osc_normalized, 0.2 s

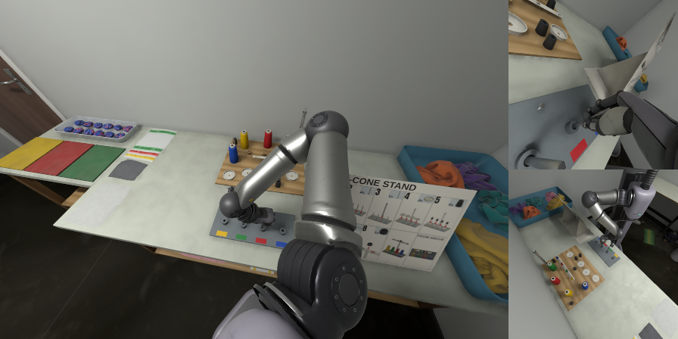R 266 -266 72, 1 0 -100, -58 -82 -1, 0, tips 12 37 105, 20 45 105, 5 43 104, -9 35 51. Base. Head -45 49. Camera 106 -57 656, 46 -47 -75, -71 -70 0

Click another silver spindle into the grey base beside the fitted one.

[0.005, 0.001, -0.041, 0.000, 0.000, 0.000, 1.00, 0.000, 0.000, 0.000, 0.000, 0.000, 0.000, 0.000, 0.000, 0.000, 0.000, 0.000, 0.000, 0.000, 0.000, 0.000, 0.000, 0.000]
